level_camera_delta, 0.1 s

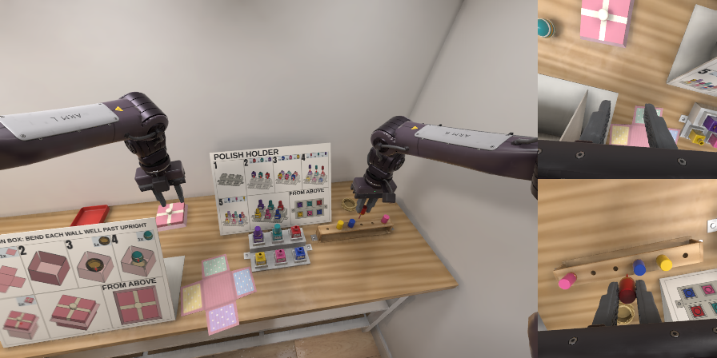R 308 556 463, 0 100 0, -100 0 -4, 20. L -283 482 434, 0 100 0, 95 0 31, 40. Base. Camera 697, 0 68 74, 100 0 0

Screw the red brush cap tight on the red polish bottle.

R470487496500454500480 L500500500 B500500500
